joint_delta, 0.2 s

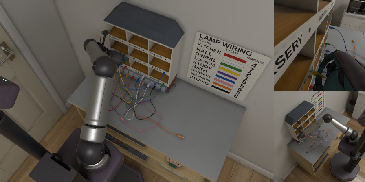R joints -18 60 35 68 103 -85 -11, 642 232 183, 50 -1 -87, -1 -100 1, 0, tips 18 36 106, 20 56 108, 7 45 62, -10 44 55, -22 42 50. Torso joints 734. Base. Camera -88 -370 1327, 43 30 -85, 51 -86 -5

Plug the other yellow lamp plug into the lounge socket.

R500500500499500500500499t502513493i501486491m500500501r500500501l500500500
